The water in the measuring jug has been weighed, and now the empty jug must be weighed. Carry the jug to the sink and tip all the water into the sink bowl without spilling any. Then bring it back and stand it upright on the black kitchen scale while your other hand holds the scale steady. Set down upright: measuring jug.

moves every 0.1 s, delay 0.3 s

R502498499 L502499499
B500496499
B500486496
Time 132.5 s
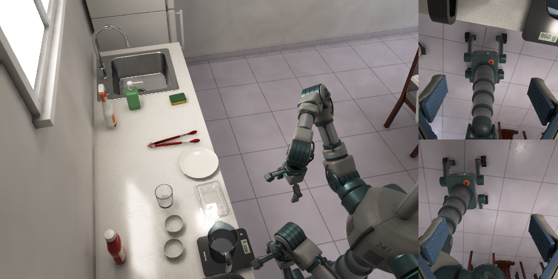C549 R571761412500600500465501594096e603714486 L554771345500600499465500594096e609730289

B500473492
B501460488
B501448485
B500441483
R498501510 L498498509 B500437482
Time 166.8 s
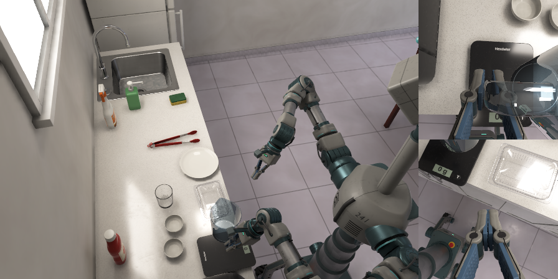C549 R547784443455582465438500578000e605743536 L518796373444582491477495597009e586758309

hold
hold
hold
R499502498 L501499500
R496506493500501500500
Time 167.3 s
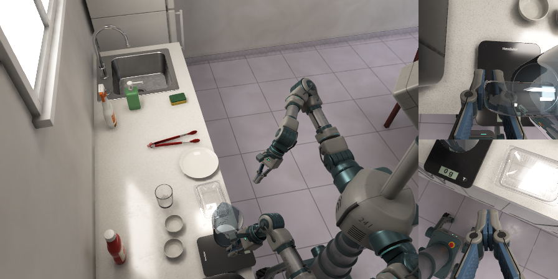C549 R548783439455582465438500578000e606743531 L519796369444582491477495597009e587758304

R491512486500503500500 L500501496
R487517479500504500500 L500502495
R483523473500504500500 L500503493
R480527470500505501500 L499504493
R478530469500505501500 L498506492
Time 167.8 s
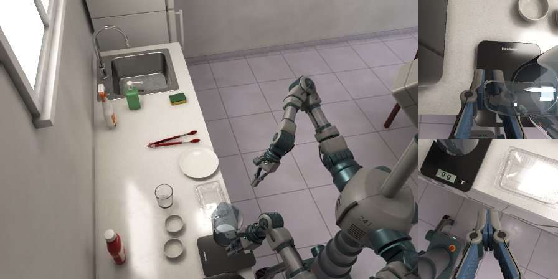C549 R545788436454582466440500580000e603739528 L519797369444582491477495597009e587758304

R478529469499505501500 L498507492
R479529470499504501500e458506463 L498506492
R481530471499504500500e458517468 L498506492
R482531474499503500500e462520469 L498506493
R484530477500502501500e467524475 L499505494
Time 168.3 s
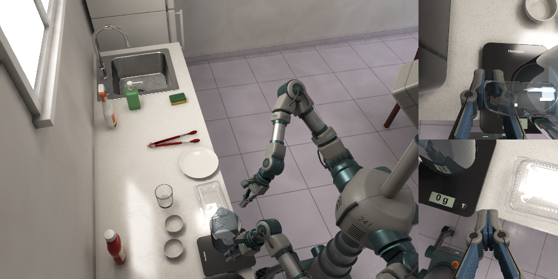C549 R533804419451582470448500585000e585725507 L517801365444582491477495597009e588761302

R487528481e472529481 L500503495500500501500
R490526485e477527483 L501501496
R493518489499501501500 L501500497
R496510493 L501499497
R499504497 L501499498
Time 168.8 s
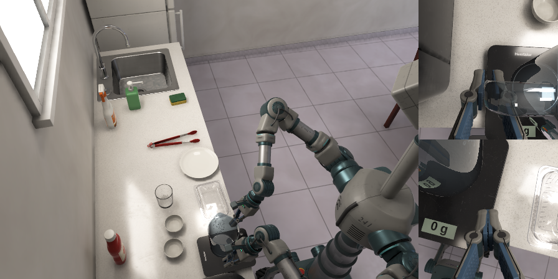C549 R524821407450582472451500587000e567736492 L515804362443582491477495597009e589763300

R501500499
hold
hold
R501502498 L502499499
R501505497 L502500499501500500500
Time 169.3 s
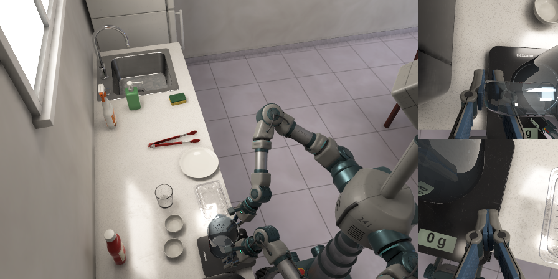C549 R522826404450582472452500588000e562741488 L515805361443582490477495597009e589764299

R501508496 L502502498
R502510496501499500500 L502503498
R502511497 L502505499
R501510499 L502507499
R501507500 L502508500
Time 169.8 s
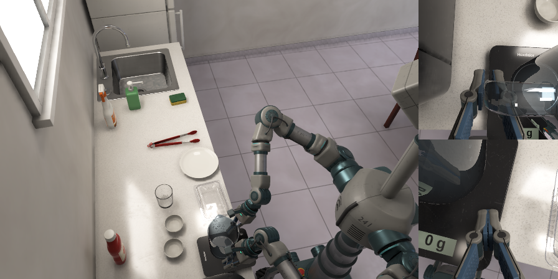C549 R522829403450582472452500588000e561742487 L515806361443582491477495597009e589764299

R501505500 L501508500
R501506500 L500509500
L500510499
L501509499
L501508499
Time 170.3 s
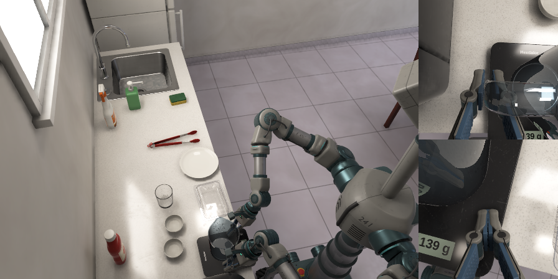C549 R522832403449581472451500587000e560745485 L515811361443582491477495597009e589767299

L500507499
L500506499
L501504500
L501502500e500499500
L500501500
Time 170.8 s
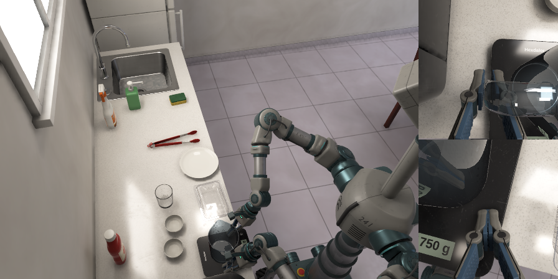C549 R522832403449581472451500587000e560745485 L515816361443582491477495597009e589770298

hold
L501501499
hold
hold
hold
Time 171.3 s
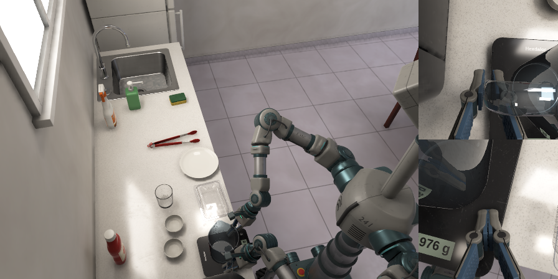C549 R522832403449581472451500587000e560745485 L515817361443582491477494597009e589770298

L500500500499500500516
L500499500
hold
L501498499
L505498500
